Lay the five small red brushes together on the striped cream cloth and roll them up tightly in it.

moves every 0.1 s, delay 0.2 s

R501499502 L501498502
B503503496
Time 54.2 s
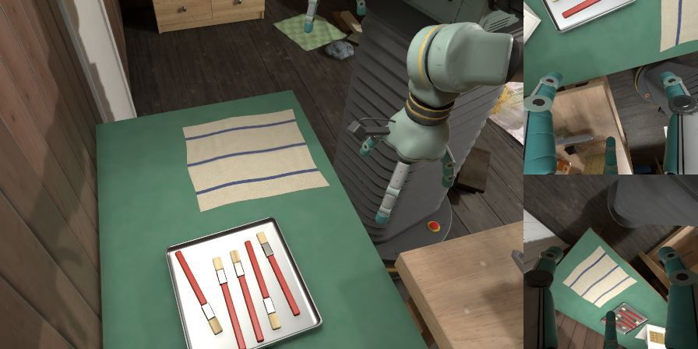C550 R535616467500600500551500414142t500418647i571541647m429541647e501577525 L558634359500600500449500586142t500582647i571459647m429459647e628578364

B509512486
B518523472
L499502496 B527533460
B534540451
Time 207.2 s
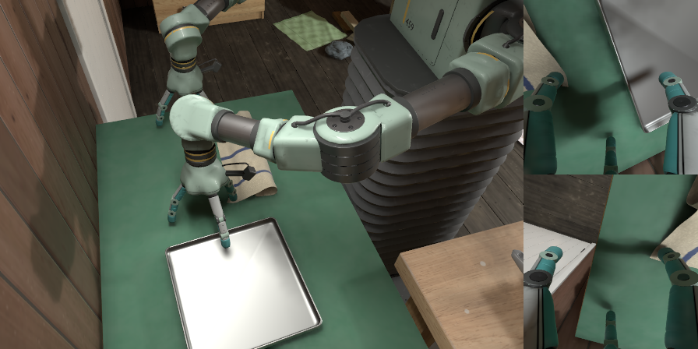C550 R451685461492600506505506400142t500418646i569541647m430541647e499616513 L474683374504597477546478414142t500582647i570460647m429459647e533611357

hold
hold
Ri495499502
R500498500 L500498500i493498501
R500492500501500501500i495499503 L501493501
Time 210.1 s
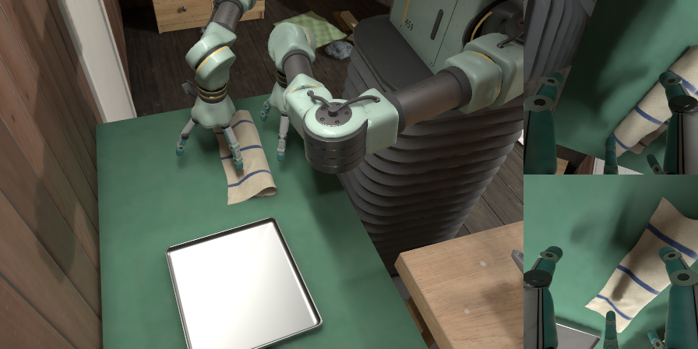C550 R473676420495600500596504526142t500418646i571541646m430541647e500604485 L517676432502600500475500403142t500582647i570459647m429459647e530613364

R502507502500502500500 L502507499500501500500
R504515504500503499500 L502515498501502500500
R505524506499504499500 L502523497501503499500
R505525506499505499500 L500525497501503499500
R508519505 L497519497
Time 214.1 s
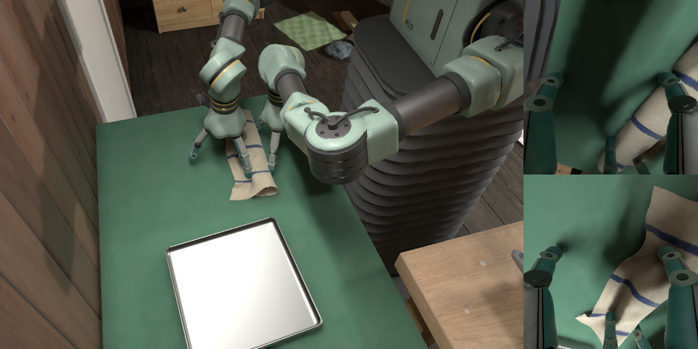C550 R479686423497600499598503521142t500418646i571541647m429540647e500611489 L513686430504600501470502405142t500582647i570459647m430459647e532619363

Rm500503499 L500499500
Lm497501498
hold
Rm500504499
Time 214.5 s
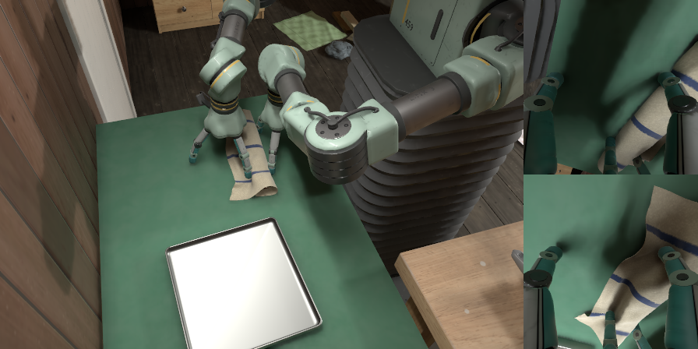C550 R479686423497600499598503522142t500418646i571541647m429540647e500611489 L513686430504600501470502405142t500582647i570459647m429459647e532619363

hold
Lt500501499
Ri501503499m500504499
Lm496501500
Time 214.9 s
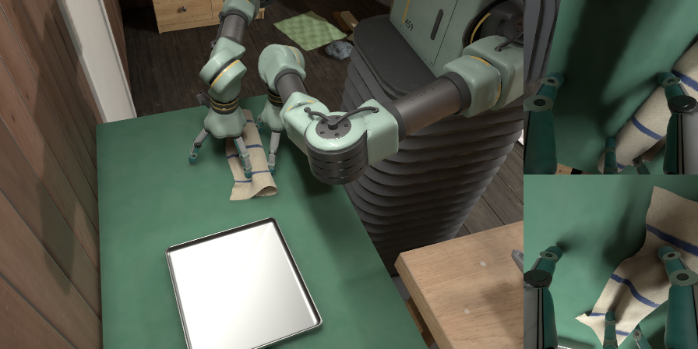C550 R479686423497600499598503521142t500418646i571541647m429540647e500611489 L513686430504600501470502405142t500581647i570459647m429459646e532619363

Rm500504499
hold
R503495501m500504499 L501494500
R505489501 L502489501t500502499
R507483502 L505483501
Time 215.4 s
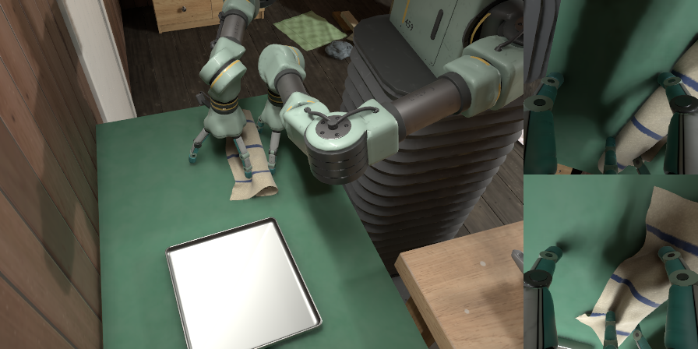C550 R479685423497600499598503521142t500418646i571541647m429541647e500611489 L513686430504600501470502405142t500581647i570459647m429459647e532618363

R510480503 L507479502t500503499
R513477504 L510476503
R516474504 L513474504m498502499
R517474504 L514474503
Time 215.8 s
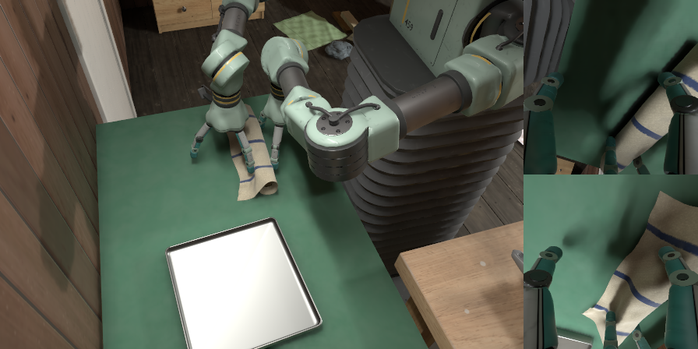C550 R482680423497600499598504521142t500418646i571541647m429541646e499607491 L515680431504600501470502405142t500582646i570459647m429459647e531615363

R516476504 L513476503
R512483503i501503499 L510482502t500502500m497501499
Rm499504499
hold
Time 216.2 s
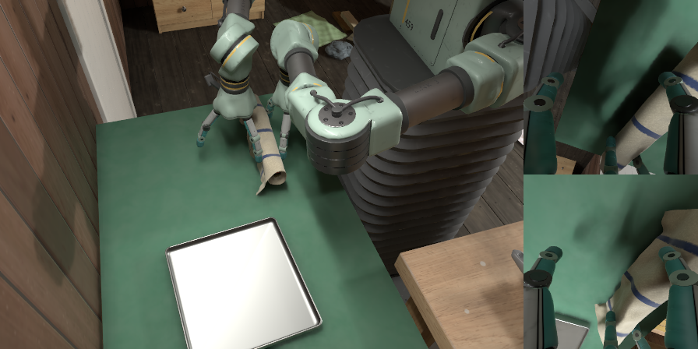C550 R486672424496600499598504521142t500418646i571541646m429541646e498602493 L520672432504600501470502405142t500582647i570459647m429460647e531611362

R503498501
Lm497500499
hold
hold
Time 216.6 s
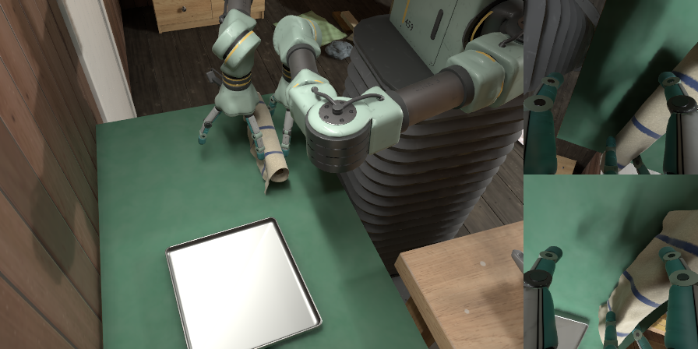C550 R487671424497600499598503521142t500418646i571541646m429541646e498601494 L520672432504600501470502405142t500582647i570459647m429459647e531610362

hold
Lt500502499
hold
hold
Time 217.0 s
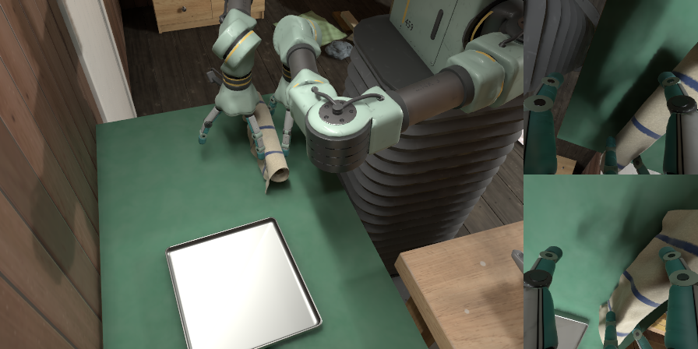C550 R487671424497600499598503521142t500418646i571541646m429541646e498601494 L520672432504600501470502405142t500582647i570459647m429459646e531610362

hold
Rm500503500 Lt500503498
hold
R501503500 L498502500
R498508500 L495507500
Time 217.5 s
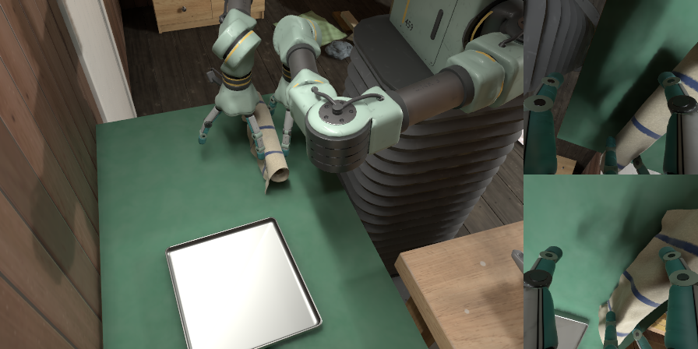C550 R487671424497600499598503521142t500418646i571541646m429541647e498601494 L520672432504600501470502405142t500582647i570459647m429459646e531610362

R495512499i501502500 L492511499
R492512498m499503499 L489511498
R488509497 L485509497t500502500
R486506497i501502499m499503498 L482506496
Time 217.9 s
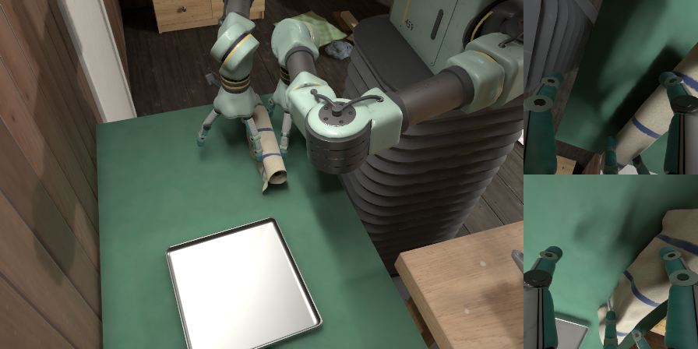C550 R484675424497600499598503521142t500418646i571541647m429541647e499603492 L518675431504600501470502405142t500583646i570459647m429459647e531612363

R484505497 L481504496
R484505496 L481503496500500501500
R483505496 L480504496t500501499
R483506496 L480506496
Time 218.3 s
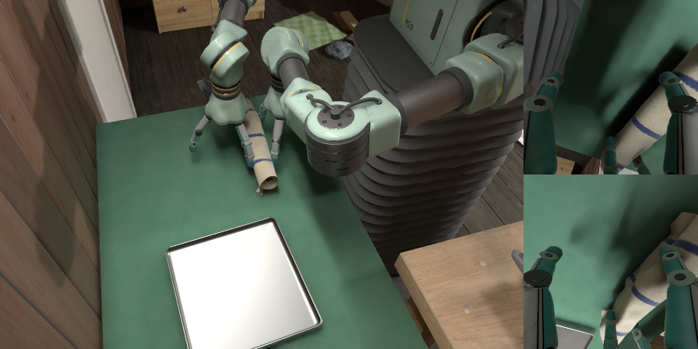C550 R479677423497600499598503521142t500418646i571541647m430541647e499605490 L513677430504600501470502405142t500582647i570459647m429459647e531613363

R484507497 L482507496
R486508497m498504499 L484508496
R488509497i500502499 L485509497
R490510498 L487509497m497500500
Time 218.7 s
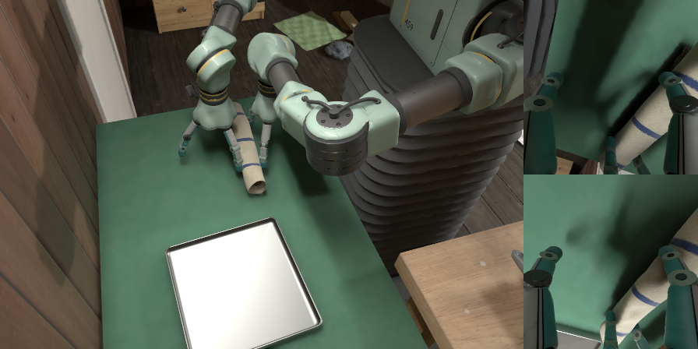C550 R473679421497600500598503521142t500418646i571541647m430541647e500607486 L507680429504600501470502405142t500582646i570459647m429459646e531614364

R492510498 L488509498
R493509499i501503499 L490508498
R494507499 L492507499
R496506499 L493506499
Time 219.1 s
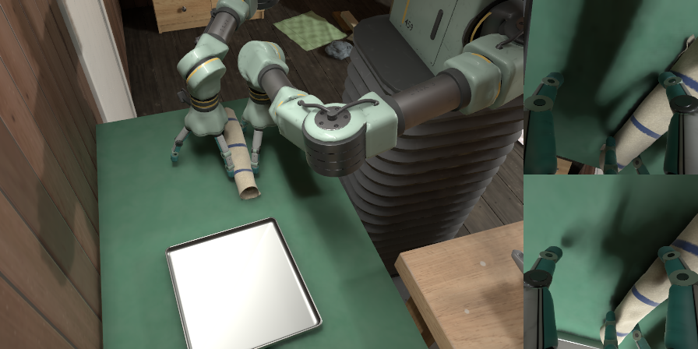C550 R469683420497600500598503521142t500418646i571540647m429541647e501609482 L502683427504600501470502404142t500582646i570459647m429459647e531615365

Ri501503499
Lt500500501m498501499
R502501501 Lt500499501m498502498
Lt500498501
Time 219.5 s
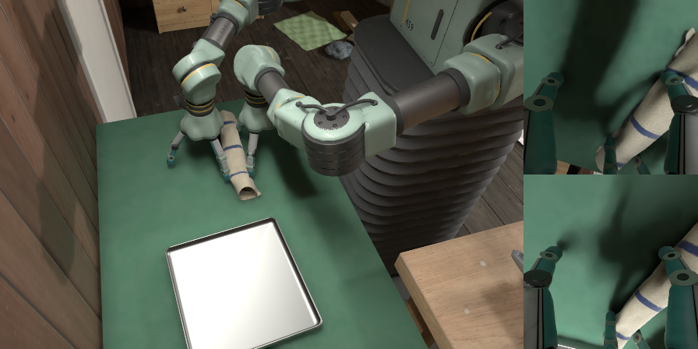C550 R467685420497600499598503521142t500418646i571541646m428541647e502611481 L500685427503600500470501404142t500584646i570459647m429458647e530616365

Rm500503498 Lt500497501
Lm496501498
Lm496501499
Rm500504499
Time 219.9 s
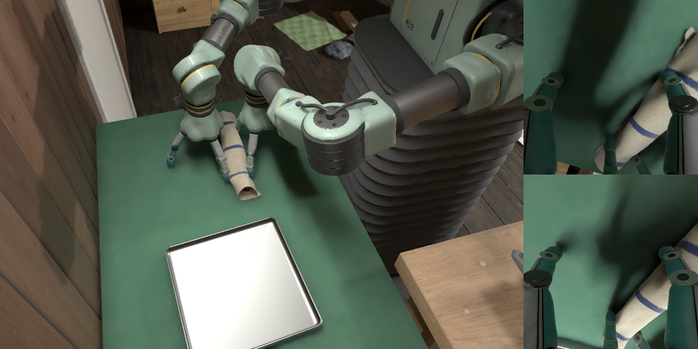C550 R466685420497600499598503521142t500418646i571541646m429541646e502611481 L500685427503600500470501405142t500581647i570459647m430459646e530616365

R503498501
hold
R501498501m499504500
R499498500 L501498501
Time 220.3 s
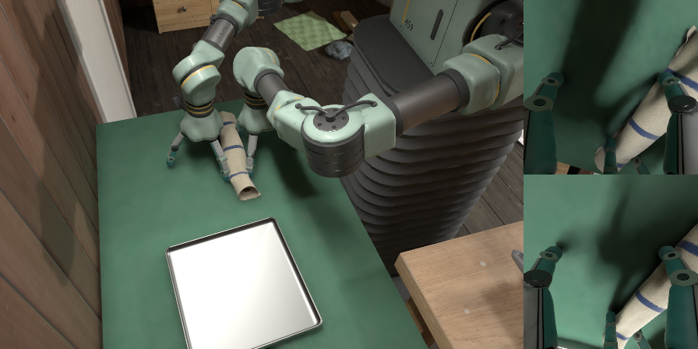C550 R466685420497600499598503521142t500418646i571541646m429541646e502611481 L500685427504600501470502405142t500581647i570459647m429459646e530616365

R495496499 L504495501m497502500
R493492499m500502500 L508493502
R492486499i500501500m500499500 L511490503t500501500
R494475500i500499501m501497501 L511481503m502499501
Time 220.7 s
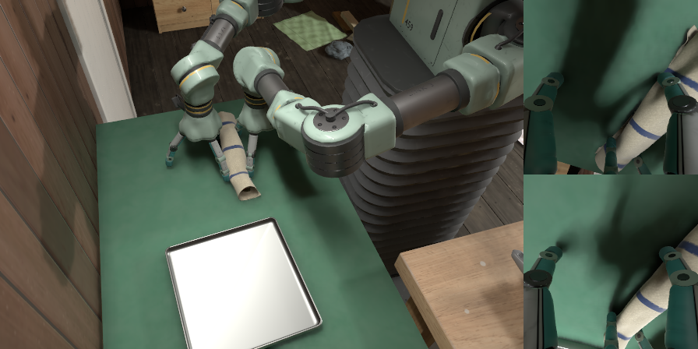C550 R465685419497600499598503521142t500418646i571543646m428545646e503611479 L501685427503600501470502405142t500581647i570459647m426460646e531616365

R496465503i499498501 L509470501m503499501
R498459511m500498500 L508462495
R500458522 L508459487
R502460535i500499500m500499500 L509460473
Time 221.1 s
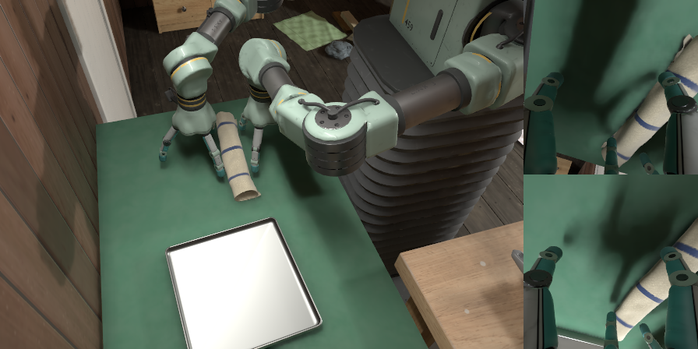C550 R463675420497600499598503522142t500418646i571542647m429542647e502604480 L504676427503600501470502405142t500582647i570459647m428459647e531611363

R504462545 L510460461
R505464551 L512462453
R506464552 L512462450
R506465551 L512463451
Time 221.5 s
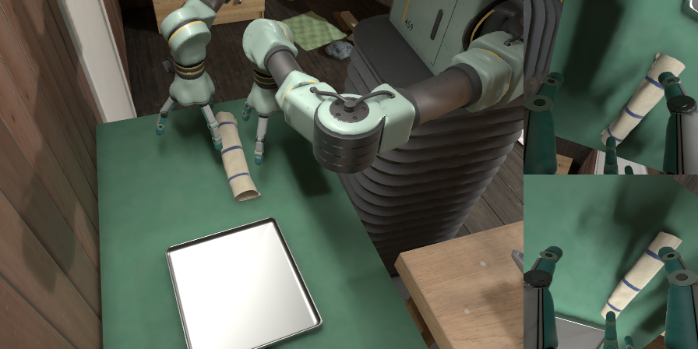C550 R463663431496600499598504521142t500418646i571541647m429541646e498594496 L506664418503600501470502405142t500582647i570459647m428459647e536601352

R506466548 L511465453
R505473540 L509471462
R504480530e503492526 L507479472
R502489517 L504488485
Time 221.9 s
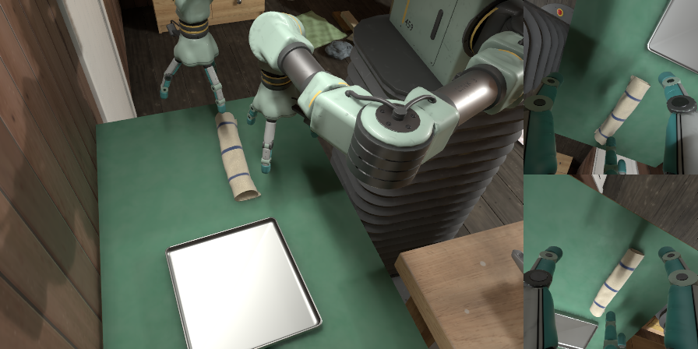C550 R465652448496600499598504521142t500418646i571541647m429541647e499586514 L510652401503600501470502405142t500582647i570459647m428459647e546593339

R501494508 L503494493
hold
hold
L501499501
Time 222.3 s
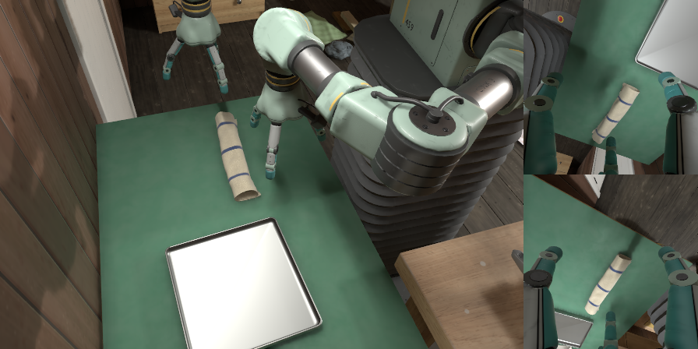C550 R465648454497600499598503521142t500418646i571541647m429541647e499585518 L511648395503600501470502405142t500582647i570459647m428459647e549591337

hold
hold
hold
hold
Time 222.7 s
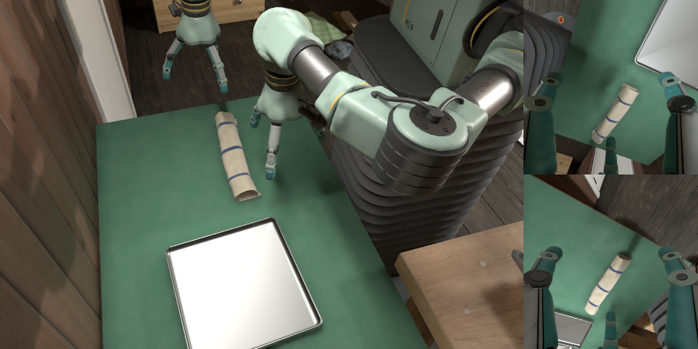C550 R465648454497600499598503521142t500418646i571541647m429541647e499585518 L511648395504600501470502405142t500582647i570459647m428459647e549591337

hold
hold
hold
hold
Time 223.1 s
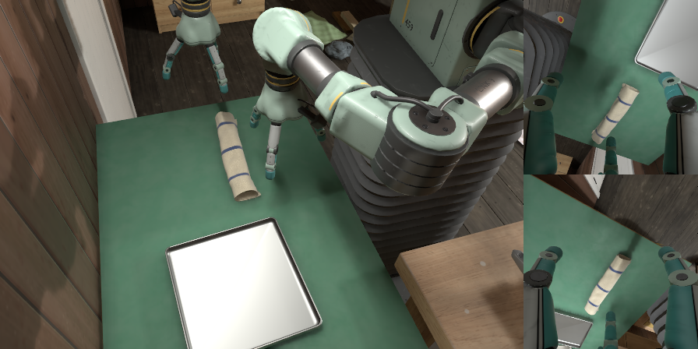C550 R465648454497600499598503521142t500418646i571541647m429541647e499585518 L511648395504600501470502405142t500582647i570459647m428459647e549591337

hold
hold
hold
hold
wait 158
done
